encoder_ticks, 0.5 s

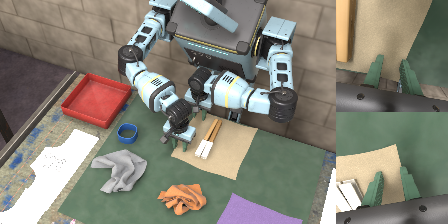R joints 127 1 -96 69 97 -86 69, 550 47 867, -1 1 -100, -1 -100 -1, 30. L joints 128 24 -93 122 -86 86 -82, 375 52 867, -1 0 -100, 0 -100 0, 30. Torso joints 331. Base. Camera 1398 460 2158, -58 -31 -75, -44 90 -3
3496,2057,958,2835,3156,1065,2828,30,3500,2320,988,3440,1074,3032,1118,30,331,0,0,2048

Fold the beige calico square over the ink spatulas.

3493,2055,960,2832,3156,1069,2828,19,3499,2325,985,3444,1071,3033,1117,18,331,0,0,2048
